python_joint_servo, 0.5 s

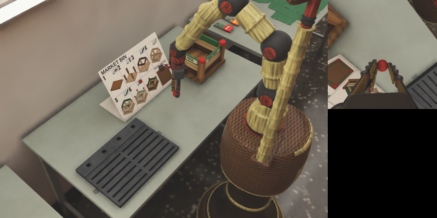R joints 7 10 40 100 1 29 133, 508 -58 935, 0 1 -100, -62 78 0, 35. Torso joints 290. Base. Camera -118 1140 2306, 34 -57 -75, -86 -50 0
arm.servo_j([0.128, 0.169, 0.704, 1.752, 0.021, 0.509, 2.326])
arm.gripper.move(0.035)
torso.move(0.290)
base.move(0.000, 0.000, 0.000)

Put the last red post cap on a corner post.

arm.servo_j([0.335, 0.249, 0.618, 1.610, -0.002, 0.662, 2.284])
arm.gripper.move(0.024)
